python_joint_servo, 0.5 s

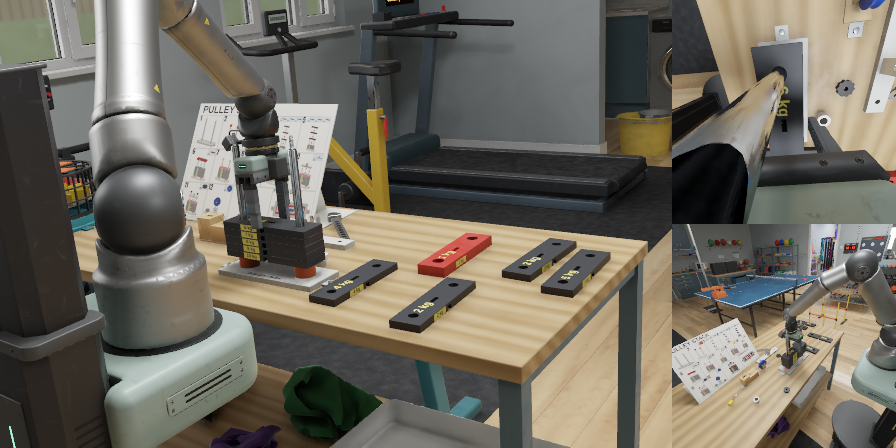R joints -50 34 -31 106 19 50 98, 476 198 895, -7 -8 -99, 100 2 -7, 68. Torso joints 498. Base. Camera -554 -801 1294, 74 61 -28, 61 -79 -9
arm.servo_j([-0.870, 0.602, -0.549, 1.857, 0.331, 0.876, 1.706])
arm.gripper.move(0.068)
torso.move(0.498)
base.move(0.000, 0.000, 0.000)

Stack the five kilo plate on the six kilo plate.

arm.servo_j([-0.908, 0.484, -0.601, 1.785, 0.249, 1.052, 1.760])
